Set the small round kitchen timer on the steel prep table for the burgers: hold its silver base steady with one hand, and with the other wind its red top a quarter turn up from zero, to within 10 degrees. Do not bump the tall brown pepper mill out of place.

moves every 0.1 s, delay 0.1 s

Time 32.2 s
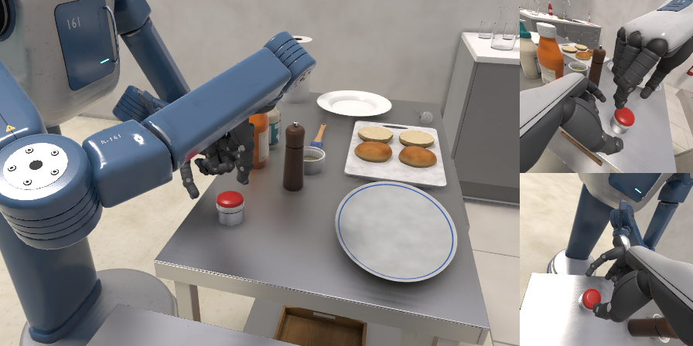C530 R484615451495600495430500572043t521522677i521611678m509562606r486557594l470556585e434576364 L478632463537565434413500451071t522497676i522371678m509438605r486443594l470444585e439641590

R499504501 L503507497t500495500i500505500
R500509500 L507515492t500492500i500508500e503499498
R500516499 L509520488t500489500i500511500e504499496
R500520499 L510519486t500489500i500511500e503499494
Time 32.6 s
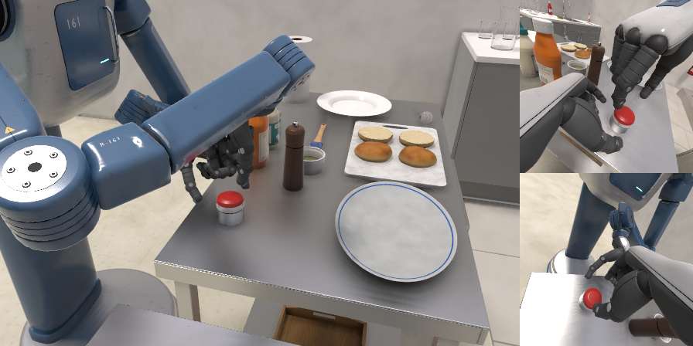C530 R484618451495600495430500572043t521522677i521611678m509562606r486557594l470556585e433577364 L480636461537565434413500451062t522491676i522378678m509438605r486443594l470444585e439641589

R499523499 L508516487t500489500i500511500
R499522499 L506511489t500489500i500511500
R499518500 L503506492t500490500i500511500
R499514501 L502503495t500491500i500511500
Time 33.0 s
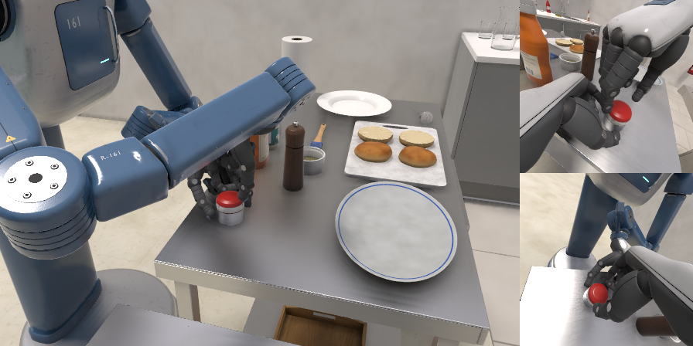C530 R484628450495600495430500572043t521522677i521611678m509562606r486557594l470556585e431581365 L484643455537565434413500451041t522477676i522392678m509438605r486443594l470444584e439641586

R500509501 Lt500504500i500511500
R500506501 Lt499497499i500504499r499500499
L500501500t500484497i502514497m500500496r499500496l500499497
Lt501468494i503522494r500500496l501499496
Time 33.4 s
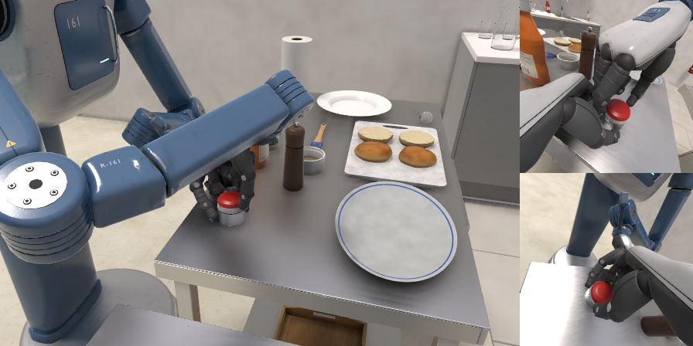C530 R484632450495600495430500572044t521521677i521611678m509562606r486557594l470556585e430583365 L484643454537566434413500451036t522476676i522400678m509438605r486443593l470444584e440641585

Lt501467493i503526493m500500495r500500496
L499501500499500500500t502465493i503530492m500500495r500500496l501499497
Rt500502500i500498500 Lt502466492r500500496l500499497
R498500502i500494500 Lm500500496r500499496l500499497
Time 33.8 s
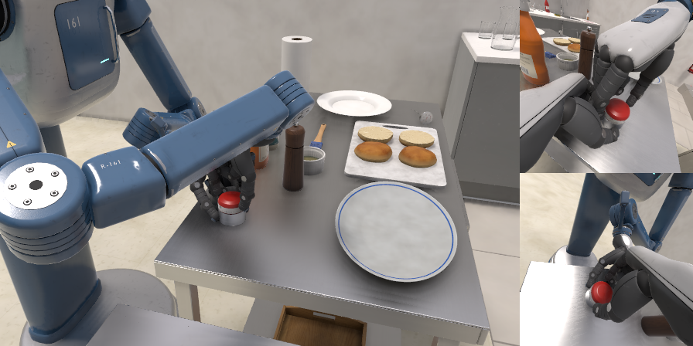C530 R484632450495600495430500572045t521521677i521611678m509562606r486557594l470556585e430583365 L484643454536566434412500452033t522473676i522400678m509438598r486443588l470443579e440641585

R498501502t500502500i500491500 Lm500500496r500499496l500499497
Rt500502500i500489500
R499501501t500502500i500493500 Li504531491m500500496r500499496l500499497
Rt501509499i501494499m500500499r500500499l501500499 Lm500499496l500499497
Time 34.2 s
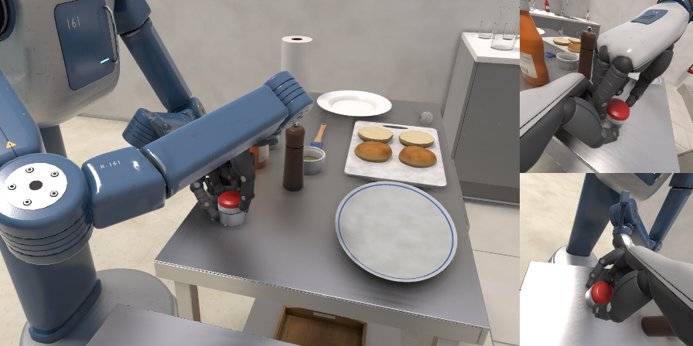C530 R484632451496600495430500572040t521520677i521601678m509562606r486557594l470556585e430583365 L484643454537565434413500451033t522473676i521399678m509438594r486442584l470442576e440641585

R499501501500502500500t501521497i502486496m500500496r500500496l501500496
R499500501500507500500t502533494i503475492m500499495 Lm500498498r499498498l500500498
R499500501500513501500t502534493i503473492m500500495r500500496l501501496
R499500502501522500500t504537492i503471491m500500495r500500496l501501496
